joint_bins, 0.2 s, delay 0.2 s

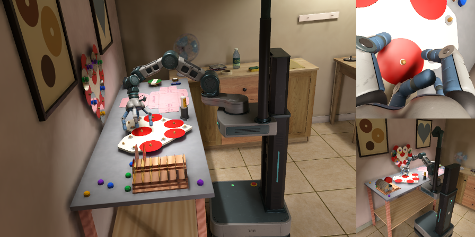R joints 27 -26 49 72 -57 51 41, 635 122 64, -12 53 -84, 99 13 -6, 130, tips 0 -75 157, 29 0 157, 0 74 157, 24 0 98. Torso joints 577. Base. Camera 240 1659 793, 9 -91 -41, -99 -6 -9

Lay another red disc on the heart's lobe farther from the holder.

136 89 104 156 168 95 89 206 128 128 128 128 128 128 128 128 128 128 128 128 128 128 128 128
